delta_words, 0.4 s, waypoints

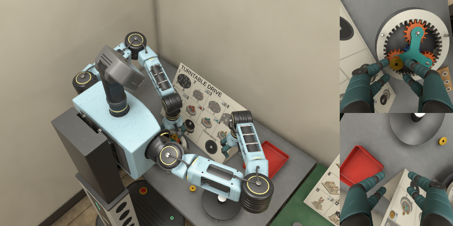R 224 1159 691, 0 100 0, -100 0 -2, 46, tips 19 -31 131, 19 31 131, -19 31 131, -19 -31 131. L -31 1201 815, 0 100 0, -94 0 -33, 29, tips 19 23 131, 19 -23 131, -19 -22 131, -19 22 131. Base. Camera 1310, -3 79 61, 100 4 0

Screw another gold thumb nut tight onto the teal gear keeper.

R right 0 tipaway 0 close 1i500500500m500500500r500500500 L left 12 near 12 ccw 56 close 1t500500500i500500500m500500500r500499500 B500500500
